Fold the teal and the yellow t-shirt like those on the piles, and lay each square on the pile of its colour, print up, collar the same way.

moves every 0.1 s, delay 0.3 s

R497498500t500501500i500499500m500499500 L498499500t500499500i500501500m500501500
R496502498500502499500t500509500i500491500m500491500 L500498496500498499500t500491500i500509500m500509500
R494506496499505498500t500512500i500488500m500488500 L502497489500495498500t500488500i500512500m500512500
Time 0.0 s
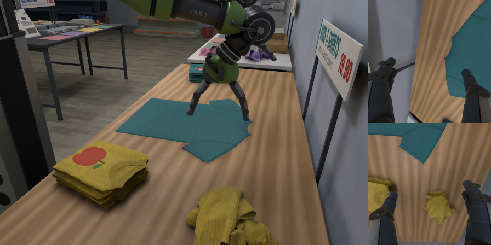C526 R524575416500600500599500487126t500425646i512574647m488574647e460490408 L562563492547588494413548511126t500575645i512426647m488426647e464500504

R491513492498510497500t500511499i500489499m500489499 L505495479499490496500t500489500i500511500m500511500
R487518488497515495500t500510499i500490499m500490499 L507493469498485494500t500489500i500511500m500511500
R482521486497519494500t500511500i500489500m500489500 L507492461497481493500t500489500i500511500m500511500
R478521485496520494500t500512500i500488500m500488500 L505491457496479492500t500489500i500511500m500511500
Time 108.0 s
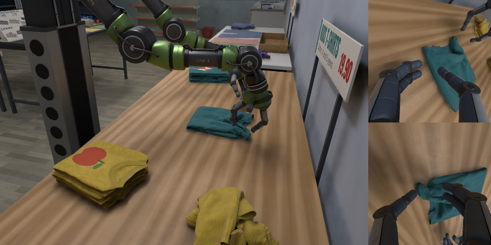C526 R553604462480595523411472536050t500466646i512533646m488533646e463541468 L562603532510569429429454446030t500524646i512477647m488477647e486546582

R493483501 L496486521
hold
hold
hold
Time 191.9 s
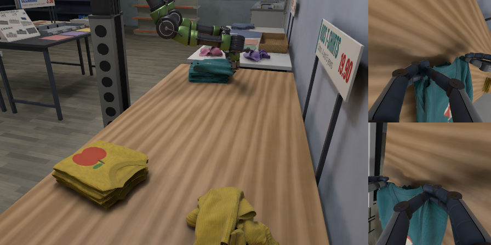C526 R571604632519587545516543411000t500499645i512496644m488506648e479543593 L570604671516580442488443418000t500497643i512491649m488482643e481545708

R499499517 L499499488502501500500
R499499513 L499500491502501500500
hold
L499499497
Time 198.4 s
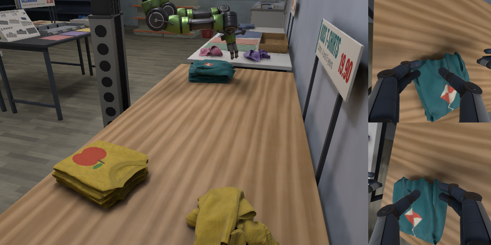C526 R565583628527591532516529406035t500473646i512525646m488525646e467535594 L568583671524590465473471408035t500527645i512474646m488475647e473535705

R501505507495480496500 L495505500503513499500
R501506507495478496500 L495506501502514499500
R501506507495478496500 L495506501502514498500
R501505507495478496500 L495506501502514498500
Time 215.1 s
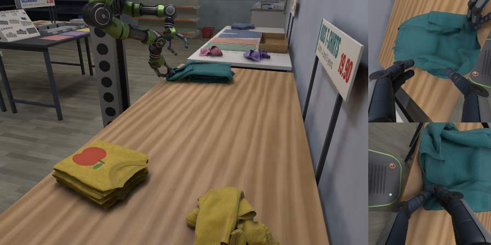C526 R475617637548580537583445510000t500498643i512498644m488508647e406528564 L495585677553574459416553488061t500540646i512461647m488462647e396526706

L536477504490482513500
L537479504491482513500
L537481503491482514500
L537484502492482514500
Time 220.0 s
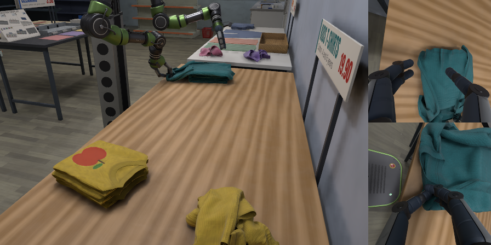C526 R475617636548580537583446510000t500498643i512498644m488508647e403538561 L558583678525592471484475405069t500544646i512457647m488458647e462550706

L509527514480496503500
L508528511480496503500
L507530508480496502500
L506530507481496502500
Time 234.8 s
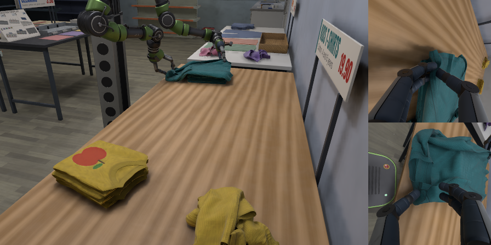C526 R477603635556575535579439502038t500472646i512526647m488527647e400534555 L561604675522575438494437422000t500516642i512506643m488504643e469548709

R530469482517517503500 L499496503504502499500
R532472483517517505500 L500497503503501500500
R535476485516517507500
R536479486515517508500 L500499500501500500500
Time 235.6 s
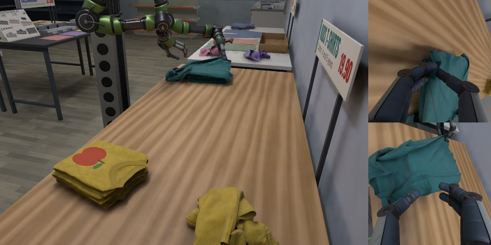C526 R498584625563568536576454454037t500473646i512526647m488526647e389538591 L561602676521580443492444418000t500516642i512506643m488504643e468548708

R539488490513516513500
R540489490513516513500
R540491491512516514500
R540493492511516514500
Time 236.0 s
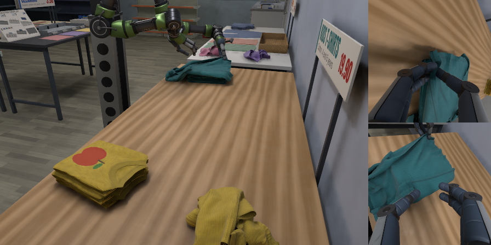C526 R511579621560572536571473435037t500473646i512526647m488526647e405545597 L561602676521580444492444418000t500516642i512506643m488504643e468548708

R540496493511516514500
R540499494511516514500
R540502495510516514500
R540505497509516515500
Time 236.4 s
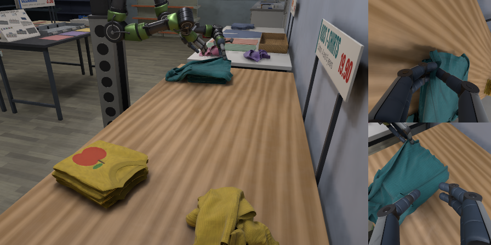C526 R524577619554576535561494421037t500473646i512526647m488526647e420550596 L561602676521580444492444418000t500516642i512506643m488504643e468548708

R540508498508516515500
R540511499508516516500
R540514500507516516500
R539517501507516516500
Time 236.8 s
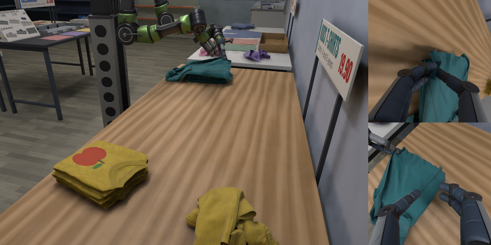C526 R537579617547581535545512411037t500473646i512526647m488526647e435551594 L561602676521580444492444418000t500516642i512506643m488504643e468548708

R539520503506516516500
R537521503505516516500
R532519503503513514500
R524515503502510510500
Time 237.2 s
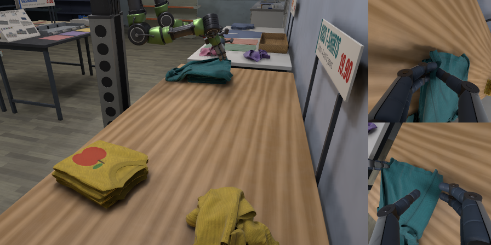C526 R550584618537587534525526407037t500473646i512526647m488526647e449551593 L561602676521580444492444418000t500516642i512506643m488504643e468548708

R514509502501506506500
R505504501
hold
hold
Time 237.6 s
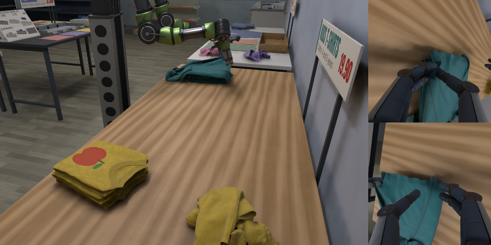C526 R560590619529590532509531405037t500473646i512526647m488526647e459549592 L561602676521580444492444418000t500516642i512506643m488504643e468548708

hold
L499500502
L499501504
L498502508499500500500
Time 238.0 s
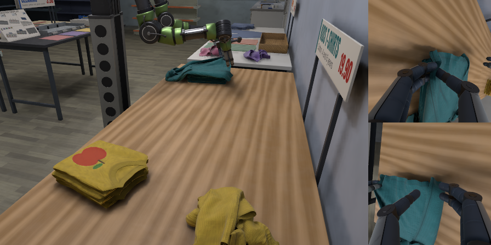C526 R560591619528590532507531405037t500473646i512526647m488526647e459549592 L561602676521580444492444418000t500516642i512506643m488504643e468548708

L497503510
L497503512
L497503513499500500500
L497503513
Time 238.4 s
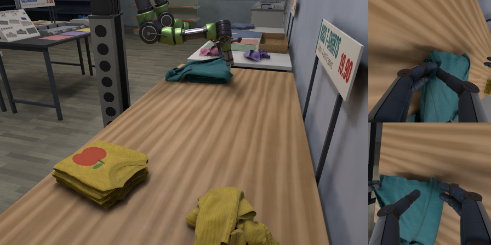C526 R560591619528590532508531405037t500473646i512526647m488526647e459549592 L561603678521579443492443418000t500516642i512506643m488504643e468548709

L497503513498500500500
L497502511
L498502509
hold
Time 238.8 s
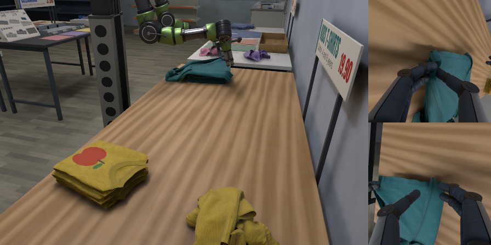C526 R560591619528590532508531405037t500473646i512526647m488526647e459549592 L560604682521579442492442419000t500516642i512506643m488504643e468548710

L499500502
hold
hold
hold
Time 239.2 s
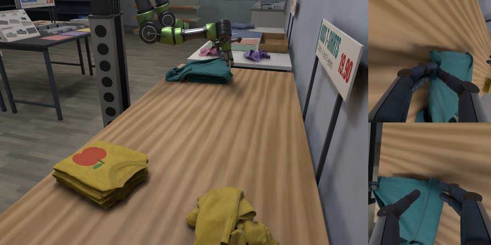C526 R560591619528590532508531405037t500473646i512526647m488526647e459549592 L560605684521578441492442419000t500516642i512506643m488504643e469548711

hold
L498499501
L497500503
L495500505
L494500507
L493500508
L493501508
L493501508
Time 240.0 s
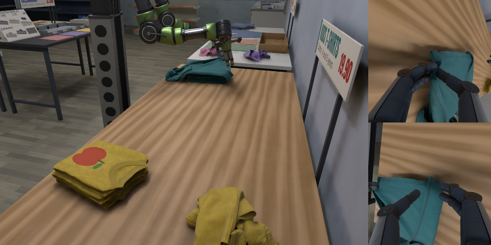C526 R560591619528590532508531405037t500473646i512526647m488526647e459549592 L559605685521578441492442419000t500516642i512506643m488504643e468548711

L493501508
L494501507
L494500506
L496500503500501500500
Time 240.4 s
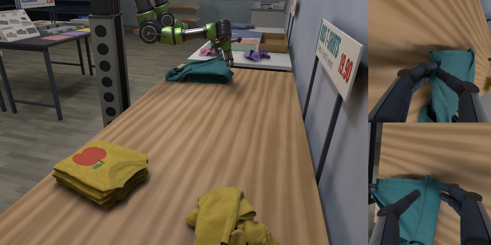C526 R560591619528590532508531405037t500473646i512526647m488526647e459549592 L557605688521578441492442419000t500516642i512506643m488504643e467548711

hold
hold
hold
R495496499 L501494498503500500500
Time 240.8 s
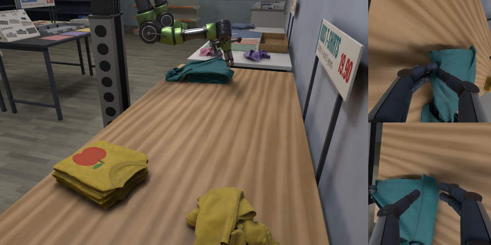C526 R560591619528590532508531405037t500473646i512526647m488526647e459549592 L555606690521578441491442419000t500516642i512506643m488504643e466548712

R490492498500499499500 L502489495506499500500
R482487497499498498500 L504481490511498500500
R476483497 L505476485514498499500
R473482497499497497500 L505475481517498499500
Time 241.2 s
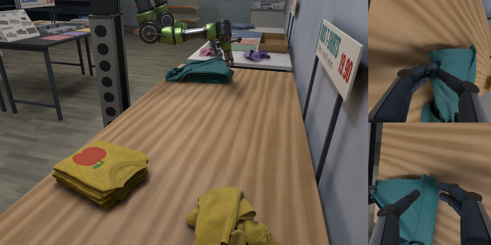C526 R559590619528590532508531405037t500473646i512526647m488526647e458549592 L556605690520579442491443419000t500516642i512506643m488504643e466548711

R472483497 L504477477518498499500
R473485498499497498500 L504480475519497499500
R475487498499498498500 L504482473519497498500
R476489499499498498500 L503484471519497498500
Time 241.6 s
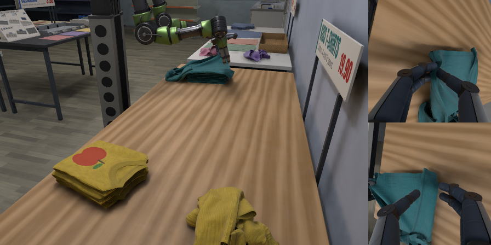C526 R552585618530590532511530405037t500473646i512526647m488526647e451550593 L558598685522587456493456410000t500516642i512506643m488504643e462549708

R476491500499498498500 L502486469519498498500
R475492501499497498500 L500490468519498499500
R474493502 L500494468519497499500
R474494502499497498500 L499499469519497499500
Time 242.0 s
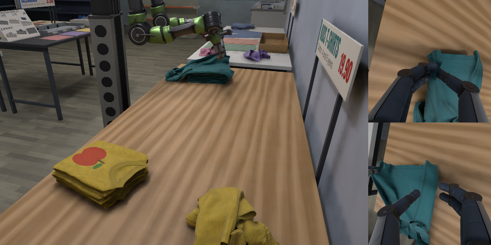C526 R544581617531590531514529405037t500473646i512526647m488526647e444551593 L559593677524594477495477403000t500516642i512506642m488504643e460550704

R473495503 L499503469519497498500
R472496503499497498500 L498508469518498498500
R470495503499497498500 L498511470518498498500
R468496503499497498500 L498513472517498498500
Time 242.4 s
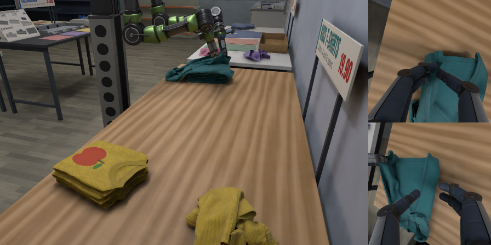C526 R536579618532589531517527405037t500473646i512526647m488526647e436551594 L560592667525597499498499400000t500516642i512506642m488504643e462549700

R466496504499497498500 L498514474515498498500
R465497505499497498500 L497516477513498499500
R466497505499497498500 L498516480511499499500
R470498504499498498500 L498515486509499499500
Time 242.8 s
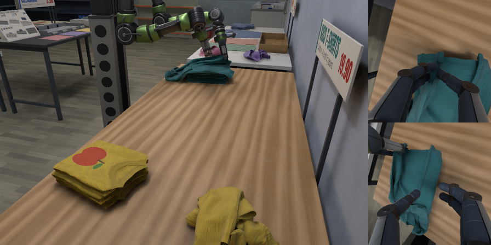C526 R527578618533589531521525406037t500473646i512526647m488526647e426551595 L559595658526595519501520402000t500516642i512506642m488504643e465548695

R476498503 L498512490
R485499502500499499500
L498504498501500500500
hold
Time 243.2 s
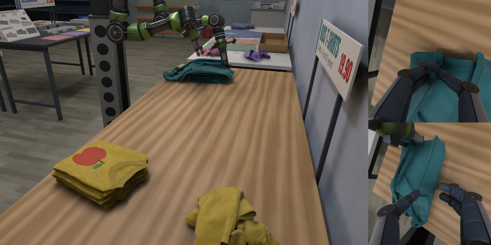C526 R516577620535588531524524406037t500473646i512526647m488526647e416549597 L559601652527591531503532405000t500516642i512506642m488504643e467547691

hold
hold
hold
hold
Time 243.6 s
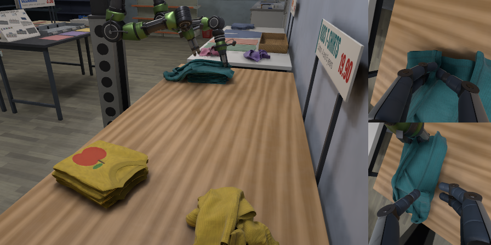C526 R514577620535588532525524406037t500473646i512526647m488526647e414548597 L559602651527591533503533406000t500516642i512506642m488504643e468547691

L499498501i500517490
L500497501t500484494i500505496m500507495
L500496500t500500501i500483503m500486502
L500496500t500511503i500468504m500471503
L499493498499500500500t500515504i500468503m500471503
L498488498497500500500m500478502
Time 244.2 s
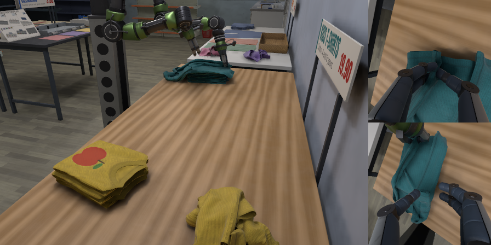C526 R514577620535588532525524406037t500473646i512526647m488526647e415548597 L559602651527591533503533406000t500516642i512505643m488503643e468547691

L496478501494501501500t500505501i500491500m500490500
L492469506491502501500m500497500
L487465513488503501500
L482466518486504501500
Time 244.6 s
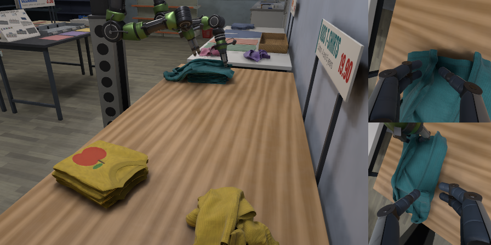C526 R514577620535588532525524406037t500473646i512526647m488526647e415548597 L559599650527591531503532405039t500529646i512473646m488473646e467547691

L478470523485504502500
L475474526485505502500
L473480528485504501500
L471484530486504501500
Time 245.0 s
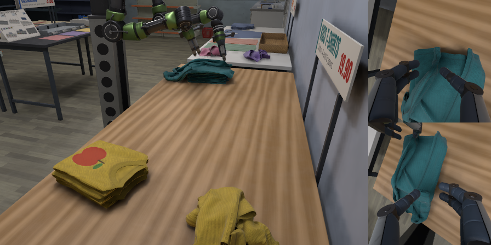C526 R514577620535588532525524406037t500473646i512526647m488526647e415548597 L555589654527595518499519402040t500529646i512472646m488472646e462549697

L470488530487503500500
L469490530488503500500
L468492530489503500500
L468494530489503500500
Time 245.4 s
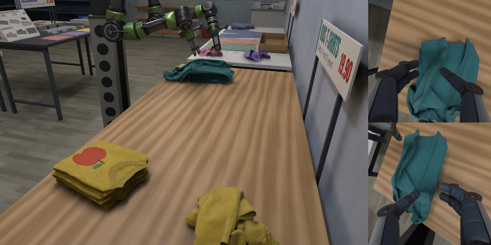C526 R514577620535588532525524406037t500473646i512526647m488526647e415548597 L546582662526597500494502400040t500529646i512472646m488472646e451551702

L466495529489503500500
L465497527489503500500
L464501525489503500500
L464506523489504500500
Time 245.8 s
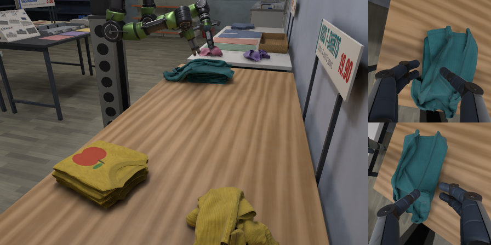C526 R514577620535588532525524406037t500473646i512526647m488526647e415548597 L536580672526596486490488401040t500529646i512472646m488472646e439551705

L464513520489505500500
L466517518489505500500
L472518514491504500500
L478515510494503500500
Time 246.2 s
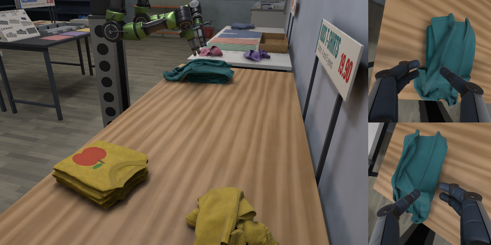C526 R514577620535588532525524406037t500473646i512526647m488526647e415548597 L524580680526593473486476404040t500529646i512472646m488472646e427550702

L486510505497502500500
L493505502
hold
L499500500500500500500
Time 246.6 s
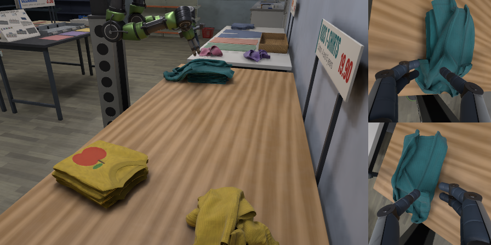C526 R513577620535588532525524406037t500473646i512526647m488526647e415548597 L515586684525589463482466408040t500529646i512472646m488472646e422549698

hold
hold
L499504502499500501500t500505500i500495500m500495500
L500508505498499501500
L500514508496499502500
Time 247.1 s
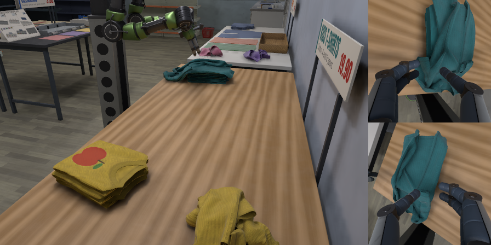C526 R514577620535588532525524406037t500473646i512526647m488526647e415548597 L515586684524589462481466408040t500529646i512472646m488472646e422549698

L501518510495499503500
L500521511494499503500
L501521512494499503500
L500519511494499503500
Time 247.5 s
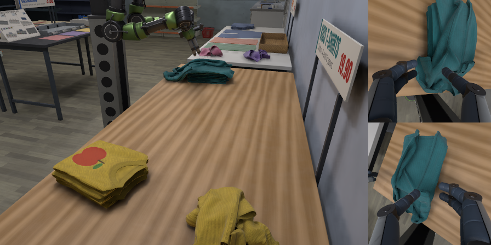C526 R513577620535588532525524406037t500473646i512526647m488526647e415548597 L515590686523588459483462409049t500534646i512467646m488467646e423549697

L500515508496499503500
L500509505
hold
hold
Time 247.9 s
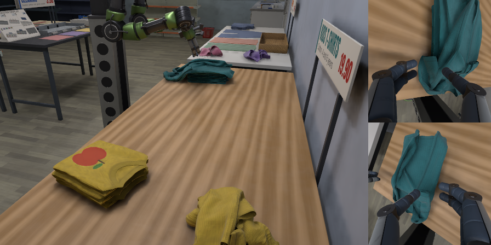C526 R514577620535588532525524406037t500473646i512526647m488526647e415548597 L515597689520586453485455412049t500534646i512467646m488467646e427550697

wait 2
L499504499501501500500t500492500i500508500m500508500
L498508498503502501500t500496499i500502500m500502500
L498515496505503501500t500485496i500510498m500511498
L498519495507504502500t500495500i500504500m500504500
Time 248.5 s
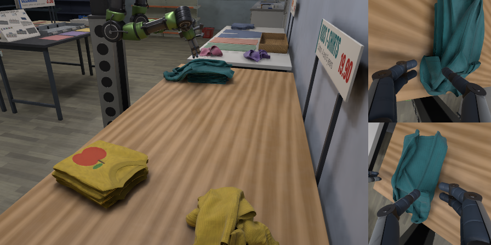C526 R514577620535588532525524406037t500473646i512526647m488526647e415548597 L515598690520586453486455412049t500533646i512467646m488467646e428550697

L499523494509505502500m500504501
L499524494509506503500t500501502i500502501m500502501
L499524494509506503500t500496499i500503500m500504499
L499524494507505502500t500483494i500512497m500513496
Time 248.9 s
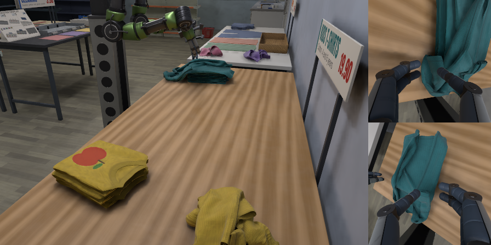C526 R514577620535588532525524406037t500473646i512526647m488526647e415548597 L515603689517589457484460410030t500523644i512475646m488476646e428550699

L498524494505503501500t500498500i500501500m500502500
L498524494t500505502i500499501m500497501
L498521495
L499516496m500497501
